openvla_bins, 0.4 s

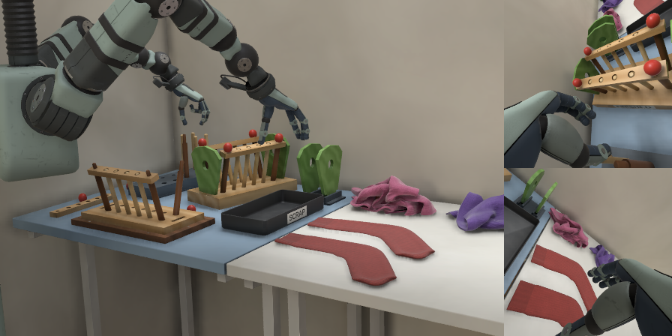R 64 -67 1608, 4 98 21, 87 -14 47, 81, tips 13 -10 103, 18 89 104, 3 90 105, -11 90 102. L -177 -140 2206, 2 98 18, -100 2 0, 37, tips 12 -15 104, 20 -64 105, 5 -65 105, -8 -34 55. Base. Camera 531, -4 -98 -21

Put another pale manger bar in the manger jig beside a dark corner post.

128 128 128 128 128 128 255 128 128 128 128 128 128 128 128 128 128 128 128 129 143 167 133 107 121 119 128 128 128 128 128 128 128 128 128 128 128 128 128 128 128
